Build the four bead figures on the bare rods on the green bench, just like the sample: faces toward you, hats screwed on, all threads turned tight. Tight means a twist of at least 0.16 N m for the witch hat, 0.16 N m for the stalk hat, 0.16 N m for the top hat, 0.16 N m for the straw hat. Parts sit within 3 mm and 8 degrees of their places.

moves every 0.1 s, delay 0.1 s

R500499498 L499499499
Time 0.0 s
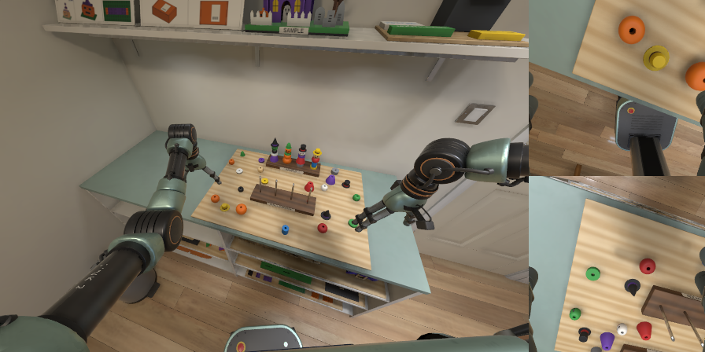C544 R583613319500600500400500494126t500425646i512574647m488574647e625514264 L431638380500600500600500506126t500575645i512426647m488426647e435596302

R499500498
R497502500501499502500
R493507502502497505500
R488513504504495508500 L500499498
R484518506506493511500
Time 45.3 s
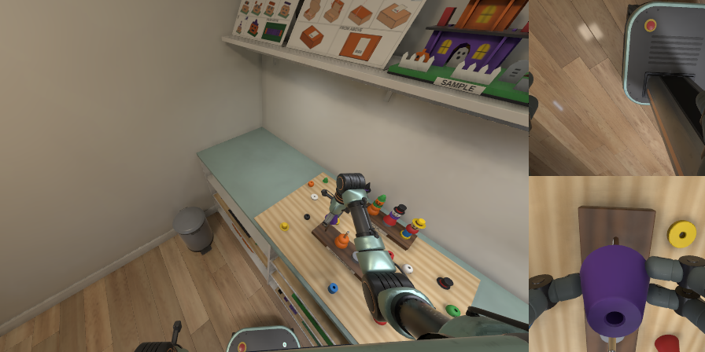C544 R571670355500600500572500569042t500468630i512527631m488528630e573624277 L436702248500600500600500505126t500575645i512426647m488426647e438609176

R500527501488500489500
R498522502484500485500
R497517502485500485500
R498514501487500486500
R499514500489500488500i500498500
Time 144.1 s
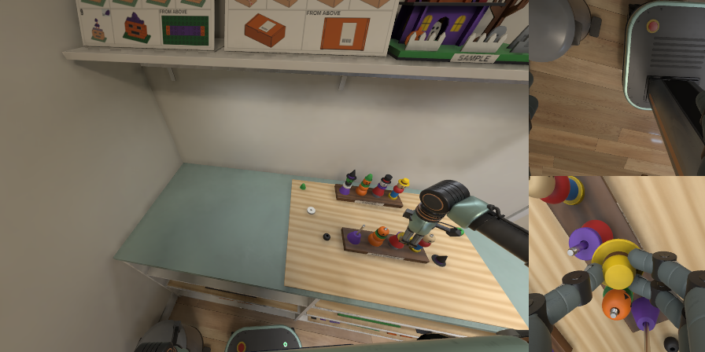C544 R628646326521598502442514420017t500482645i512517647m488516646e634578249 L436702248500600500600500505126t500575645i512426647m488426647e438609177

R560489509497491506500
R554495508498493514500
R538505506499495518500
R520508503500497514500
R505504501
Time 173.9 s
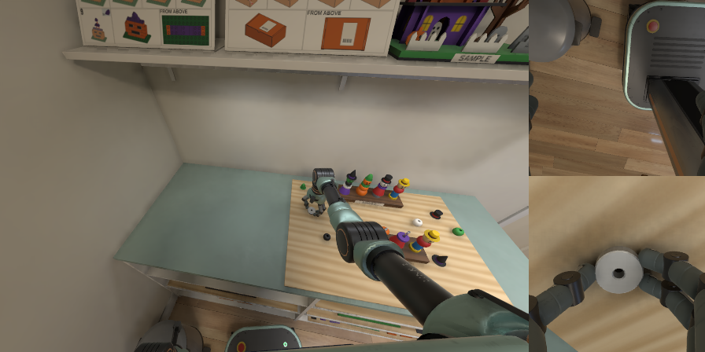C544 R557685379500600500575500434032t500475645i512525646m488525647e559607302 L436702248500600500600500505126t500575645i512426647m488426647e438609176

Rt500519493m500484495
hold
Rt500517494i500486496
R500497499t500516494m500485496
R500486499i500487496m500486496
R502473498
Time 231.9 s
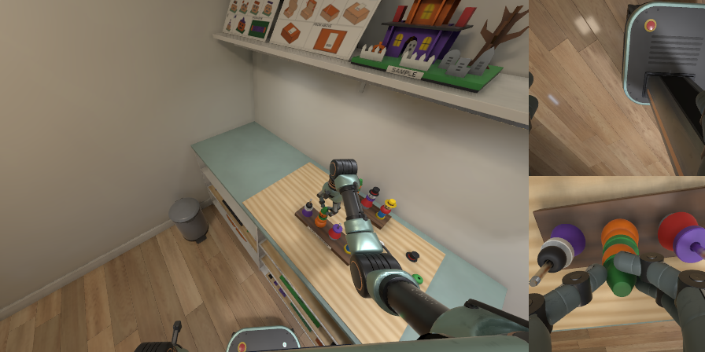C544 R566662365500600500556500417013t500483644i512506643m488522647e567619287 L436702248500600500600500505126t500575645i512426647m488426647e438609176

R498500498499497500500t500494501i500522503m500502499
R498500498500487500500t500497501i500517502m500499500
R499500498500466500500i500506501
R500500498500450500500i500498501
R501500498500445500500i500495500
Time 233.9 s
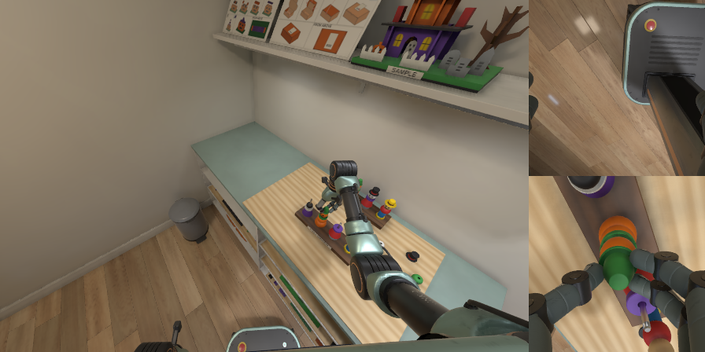C544 R566662363500600500595500532019t500482646i512519647m488517647e567620286 L436702248500600500600500505126t500575645i512426647m488426647e438609176

R500500499500526500500t500517493i500485495m500487495
R499499499501531500500t500517493m500486494
R499499499500530500500t500517492i500485494m500486494
R500499498500519501500t500520491i500484493m500484493
R500499498t500522490i500482492m500482492
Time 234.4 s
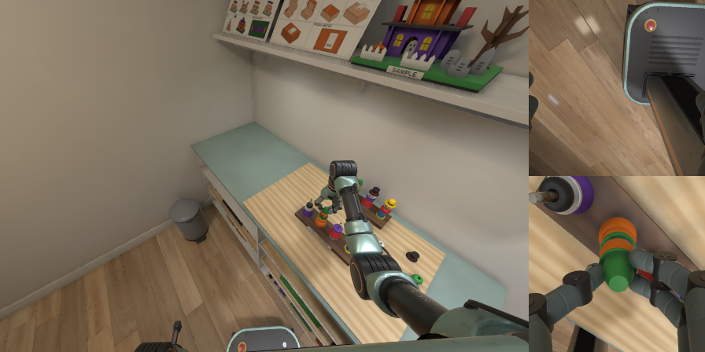C544 R566662364500600500599500487017t500483645i512518647m488517647e567620286 L436702248500600500600500505126t500575645i512426647m488426647e438609176

R500499497500502500500t500522489i500481492m500480491
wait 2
Rm500481492
R500498497t500512494i500490495m500490495
Rt500494500i500506499m500506499
R500495497t500480501i500517500m500516500
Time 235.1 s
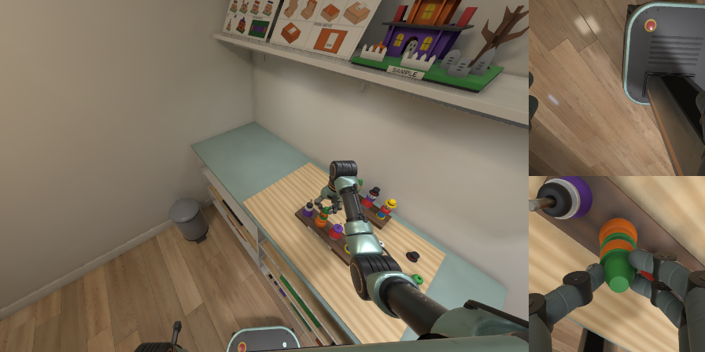C544 R566662364500600500599500484018t500483644i512518647m488518647e567620285 L436702248500600500600500505126t500575645i512426647m488426647e438609176

R500483498t500478501i500519500m500519500
R502472498501498500500t500484501m500515500
R510470496503487499500t500494500
R520476492504475499500m500503500
R527489488502466499500
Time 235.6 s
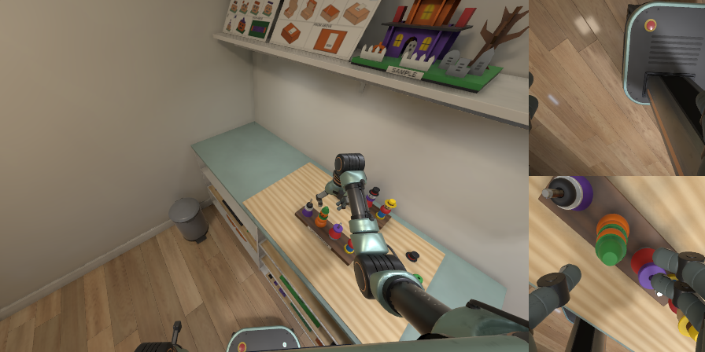C544 R567653363501600502600499491057t500462645i512536646m488536647e569619286 L436702248500600500600500505126t500575645i512426647m488426647e438609176

R532500486500461499500
R533507487497459499500
R532510488495458499500
R530511488497459500500
R531511487499458500500
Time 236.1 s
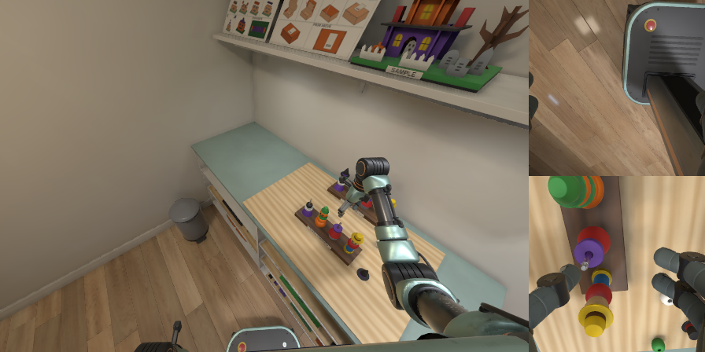C544 R585654356500600500577500564058t500462645i512537646m488537647e584619281 L436702248500600500600500505126t500575645i512426647m488426647e438609176

R532511486500458500500
R532511486500458500500
R532510487500458500500
R532510487500458500500
R532511487500458500500
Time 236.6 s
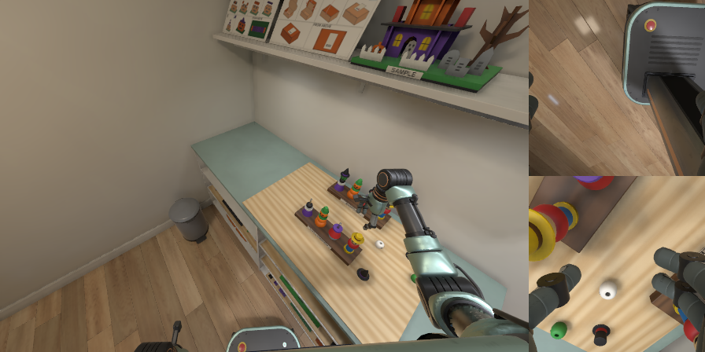C544 R603660350500600500509500600058t500462645i512537646m488537647e599615273 L436702248500600500600500505126t500575645i512426647m488426647e438609176

R531511487500458500500
R530512487500458500500
R530513487500458500500
R528517488501458500500
R525521489501458499500
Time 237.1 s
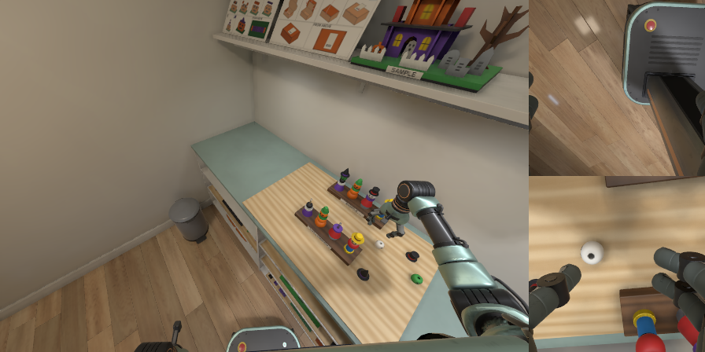C544 R620668343500600500436500576058t500462645i512537646m488537647e610610265 L436702248500600500600500505126t500575645i512426647m488426647e438609176

R521525492500460499500
R517530493500463500500
R509530496500478500500
R504528497500492499500
R501516498
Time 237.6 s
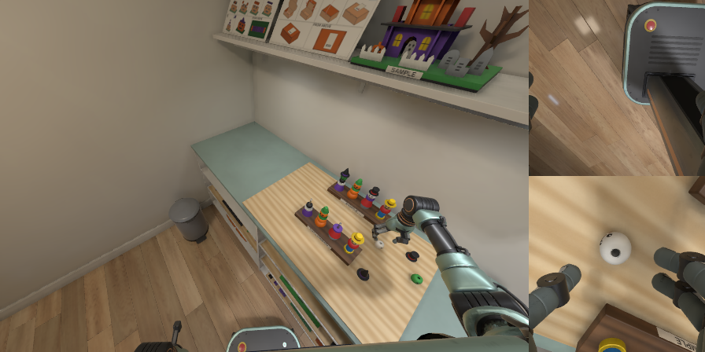C544 R629683340499600500404500529058t500462645i512537646m488537647e610611264 L436702248500600500600500505126t500575645i512426647m488426647e437609176

R500504499
hold
hold
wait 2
R499509499t500508500i500492500m500492500
R499519499t500512500i500488500m500488500
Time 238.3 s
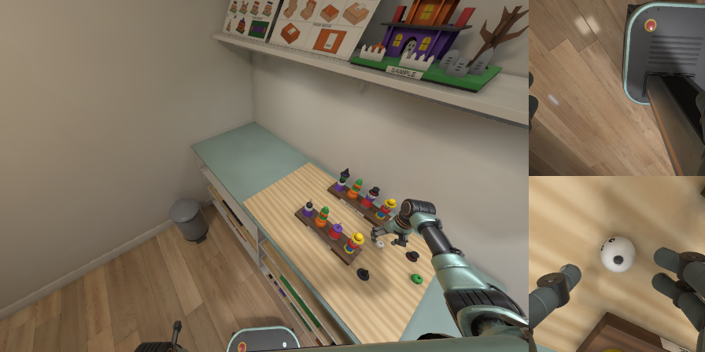C544 R629686340500600500404500528058t500462645i512537646m488537647e608612265 L436702248500600500600500505126t500575645i512426647m488426647e438609176

R499520499t500512500i500488500m500488500
R499515499t500511500i500488500m500489500
R499509499t500506499i500496499m500495499
Rt500502500i500498500m500497500
Rt500505499i500496499m500496499
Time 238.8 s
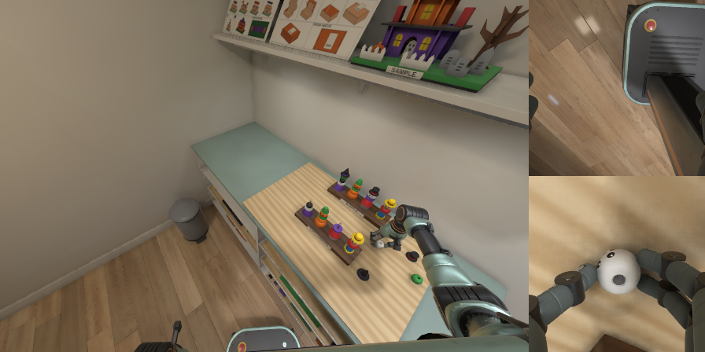C544 R629695340500600500404500528030t500476645i512523646m488523647e604614268 L436702248500600500600500505126t500575645i512426647m488426647e438609176

Rt500514495i500489497m500489497
R500500500t500522491i500483495m500483494
Rm500483494
Rt500519492i500485495
Rt500516494i500490497m500485495
